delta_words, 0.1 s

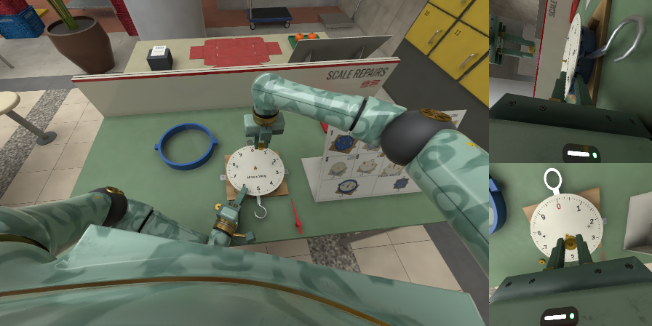R 56 476 368, 0 100 1, 99 0 11, 22. L -2 580 240, 41 12 90, -4 99 -12, 17. Base. Head 9 58. Camera 633, 0 85 53, 100 0 0

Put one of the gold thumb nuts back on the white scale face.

R right 0 close 22 L left 4 up 1 near 7 tipnear 2 tipleft 1 B500500500 E500500
